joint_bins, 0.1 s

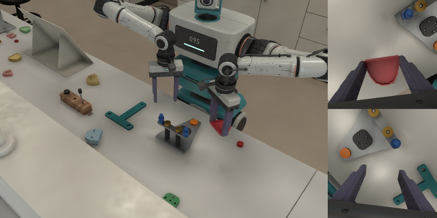R joints 116 16 -99 117 -69 77 -130, 314 -10 166, 1 1 -100, 73 -69 0, 69. L joints 136 63 -124 133 110 -83 38, 319 250 170, 0 0 -100, -42 -91 0, 71. Torso joints 388. Base. Camera 1139 672 966, -60 -50 -62, -65 76 1

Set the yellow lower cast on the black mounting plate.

132 141 120 136 127 125 157 170 128 128 128 128 128 128 128 136 128 128 128 128
